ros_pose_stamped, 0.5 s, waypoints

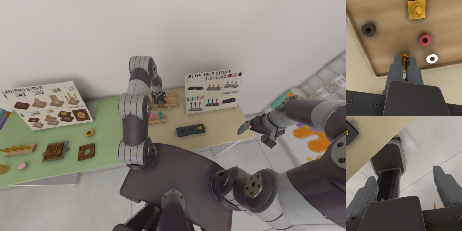R 303 -255 276, 1 0 -100, 0 -100 0, 94. L 485 304 36, 0 0 -100, 7 -100 0, 11. Base. Camera 5 23 781, 47 17 -87, 33 -94 0
right_pose: {position: {x: 0.3031, y: -0.2551, z: 0.2761}, orientation: {x: -1.000, y: 0.000, z: -0.005, w: 0.002}}
right_gripper: {position: 0.0940}
left_pose: {position: {x: 0.4848, y: 0.3038, z: 0.0355}, orientation: {x: 0.999, y: 0.035, z: 0.001, w: 0.000}}
left_gripper: {position: 0.0107}
base: {forward: 0.0000, left: 0.0000, turn_left: 0.000}

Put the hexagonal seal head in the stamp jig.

right_pose: {position: {x: 0.3030, y: -0.2550, z: 0.2761}, orientation: {x: -1.000, y: 0.000, z: -0.005, w: 0.002}}
left_pose: {position: {x: 0.4836, y: 0.3013, z: 0.0509}, orientation: {x: 0.999, y: 0.035, z: 0.002, w: 0.000}}
left_gripper: {position: 0.0002}
